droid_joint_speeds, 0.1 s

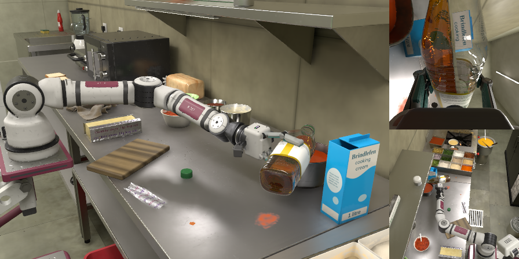R joints 8 92 -84 72 51 -6 -42, 842 -668 144, 22 -97 -4, -14 -7 99, 71. Torso joints 340. Camera 205 -1295 545, 46 81 -36, 87 -49 -1

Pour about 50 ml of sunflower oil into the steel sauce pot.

[-0.01, 0.10, -0.15, 0.01, 0.02, 0.00, -0.02, 0.46, 0.000]
